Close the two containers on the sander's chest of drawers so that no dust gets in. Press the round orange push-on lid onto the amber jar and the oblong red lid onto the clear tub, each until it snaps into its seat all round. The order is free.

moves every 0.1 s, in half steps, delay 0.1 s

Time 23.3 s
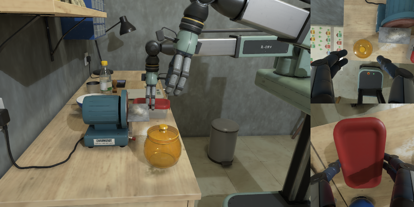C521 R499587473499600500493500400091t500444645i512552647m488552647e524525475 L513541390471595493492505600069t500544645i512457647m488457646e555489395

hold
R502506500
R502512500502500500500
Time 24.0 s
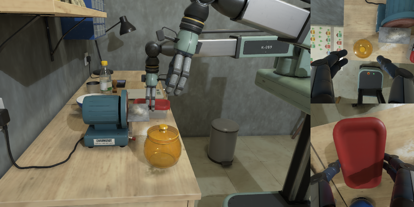C521 R499588473499600501493500400091t500444645i512552646m488552646e524526474 L513540389471595493492505600069t500544645i512457647m488457646e555489395

hold
R500520500
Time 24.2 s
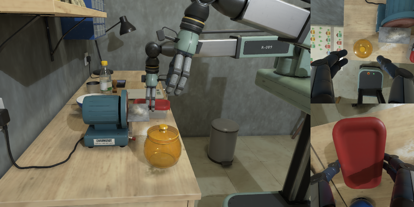C521 R499588473499600500493500400091t500444645i512551646m488552646e524526475 L514540389471595493492505600069t500544645i512457647m488457646e555489395

R500510500
R500500500
R500488500
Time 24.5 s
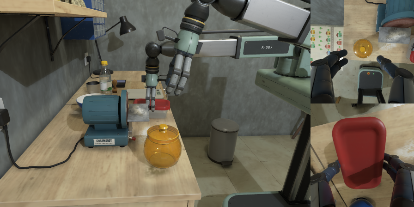C521 R499588473499600500493500400091t500444645i512551646m488552646e524526475 L514541389471595493492505600069t500544645i512457647m488457646e555489395

R500480500
R500480500
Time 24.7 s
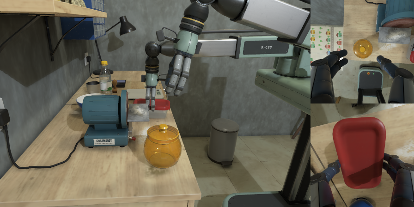C521 R499587473500600500493500400091t500443645i512551646m488551646e524525474 L513541390471595493492505600069t500544645i512457647m488457646e555489395

hold
R502490500
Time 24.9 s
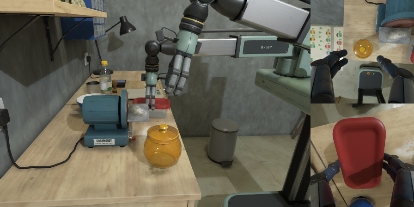C521 R499586473500600501493501400091t500443645i512551646m488551646e524524474 L513541390471595493492505600069t500544645i512457647m488457646e555489395

hold
hold
